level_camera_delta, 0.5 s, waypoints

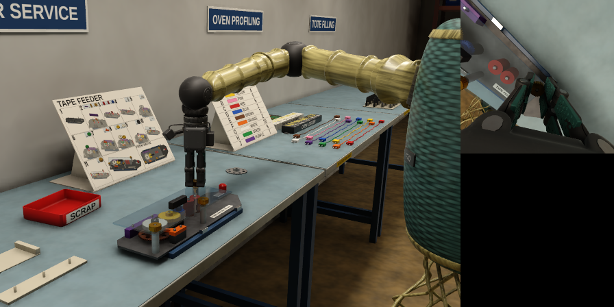R -86 398 1240, 0 100 0, 1 0 100, 21. Base. Camera 488, 0 25 97, 100 -2 0

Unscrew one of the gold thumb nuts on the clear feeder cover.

R501500500500429500488 B500500500
